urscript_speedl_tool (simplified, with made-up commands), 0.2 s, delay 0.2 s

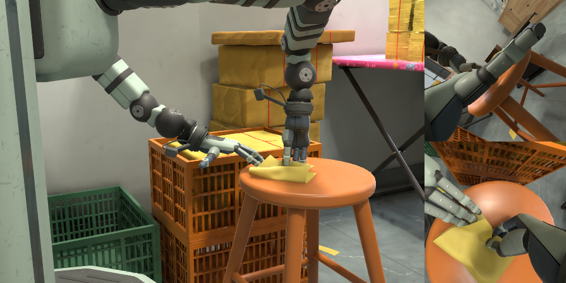R 160 283 1003, -27 72 -65, 27 70 66, 0, tips 13 37 103, 18 47 106, 3 44 105, -11 47 102. L 55 316 1029, 41 91 -8, -89 42 19, 81, tips 103 -4 29, 19 -101 99, 3 -101 104, -11 -101 98. Camera 748, 0 22 98, 100 2 0

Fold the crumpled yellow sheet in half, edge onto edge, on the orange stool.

right: speedl(in_tool([0.002, -0.002, 0.002, 0.00, 0.00, 0.00]), a=5)
right: rq_move(255)
right: set_thumb([0.000, 0.000, 0.000])
right: set_index([0.000, 0.000, 0.000])
right: set_middle([-0.001, 0.008, 0.004])
right: set_ring([0.000, 0.000, 0.000])
left: speedl(in_tool([0.028, 0.054, -0.086, 0.00, 0.00, 0.00]), a=5)
left: rq_move(0)
left: set_thumb([0.000, 0.000, 0.000])
left: set_index([0.000, 0.000, 0.000])
left: set_middle([-0.004, -0.039, -0.021])
left: set_ring([0.000, 0.000, 0.000])
